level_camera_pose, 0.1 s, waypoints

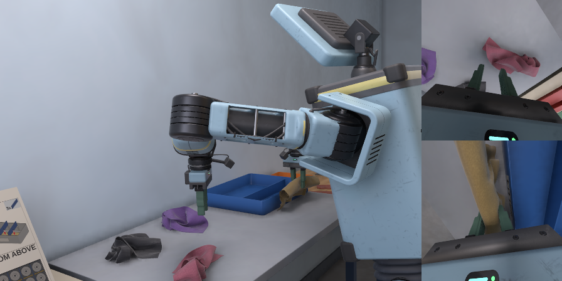R 335 448 1787, 1 100 0, -80 1 60, 28. L -42 381 1281, 0 100 1, -16 1 -99, 34. Base. Camera 534, -1 14 99, 100 5 0
R584612697501600500420501560028 L489595570500600501484501401034 B500500500

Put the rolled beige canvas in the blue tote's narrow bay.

R584611697500600500419500559022 L490595570500600501483501402034
